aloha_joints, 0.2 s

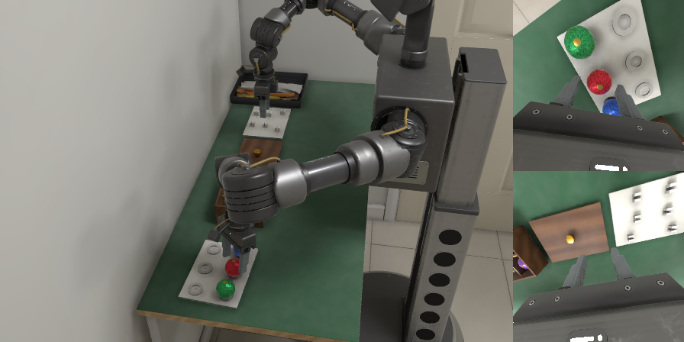R joints 112 36 -119 112 -69 10 -18, 497 -269 153, 0 0 -100, 2 -100 0, 45. L joints 101 46 -122 120 -69 -12 31, 451 346 62, 9 11 -99, 76 -65 0, 64. Torso joints 703. Base. Camera 140 1292 1120, 19 -77 -61, -98 -22 -4
[1.762, 0.797, -2.133, 2.096, -1.210, -0.209, 0.542, 0.59, 1.949, 0.627, -2.075, 1.948, -1.205, 0.179, -0.308, 0.41, 0.703, 0.000, 0.000, 0.000]

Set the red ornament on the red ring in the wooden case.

[1.770, 0.788, -2.165, 2.093, -1.183, -0.217, 0.541, 0.59, 1.952, 0.626, -2.073, 1.949, -1.207, 0.183, -0.307, 0.41, 0.702, 0.000, 0.000, 0.000]
